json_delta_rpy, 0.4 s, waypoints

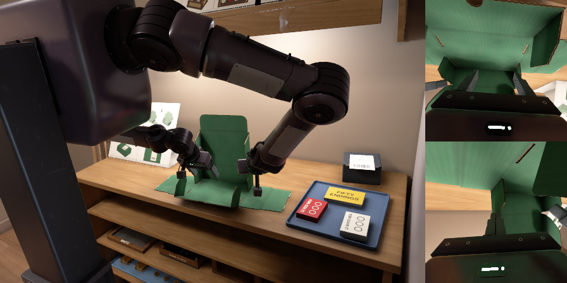R 506 -176 882, 70 46 -55, -53 85 3, 0. L 434 -25 880, 55 2 -84, -4 100 0, 80. Base. Camera -371 -579 1368, 79 50 -35, 49 -86 -12

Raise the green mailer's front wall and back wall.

{"right": {"position": {"x": -1.7, "y": -0.5, "z": -7.4}, "rotation": {"roll": -0.4, "pitch": 1.4, "yaw": 0.3}, "grip": 0.05}, "left": {"position": {"x": -50.6, "y": 40.7, "z": 12.3}, "rotation": {"roll": 0.6, "pitch": -8.9, "yaw": 0.1}}, "base": {"forward": 0.0, "left": 0.1, "turn_left": 0.0}}
